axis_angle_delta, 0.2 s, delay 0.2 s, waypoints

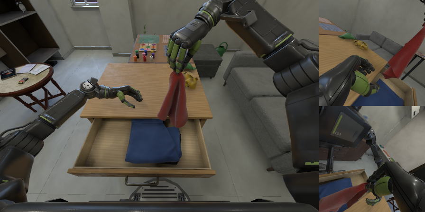R 441 -61 1120, -12 26 -96, -63 73 28, 0, tips 19 36 125, 22 51 126, 5 48 126, -13 47 122, -27 49 109. L 491 115 898, -47 -74 -48, -82 57 -8, 40, tips 15 -20 125, 21 -74 126, 4 -75 125, -12 -75 122, -28 -77 109. Base. Head 0 50. Camera 101 1 1336, 64 0 -77, 0 -100 0

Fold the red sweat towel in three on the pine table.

right position: -0.4 -0.1 -0.3; rotation: -0.09 -0.22 0.97 6.8; thumb: 0.1 4.0 -2.0; index: -0.3 -2.3 -1.1; middle: 0.0 -1.0 -0.6; ring: 0.0 0.1 0.0; little: 0.0 0.0 0.0
left position: 0.0 -0.2 0.1; rotation: 0.90 -0.43 0.04 0.2; gripper: 4.0; thumb: 0.0 0.0 0.0; index: 0.0 0.0 0.0; middle: 0.0 0.0 0.0; ring: 0.0 0.0 0.0; little: 0.0 0.0 0.0
base: 0.0 -0.1 0.0
head: -0.2 -0.1
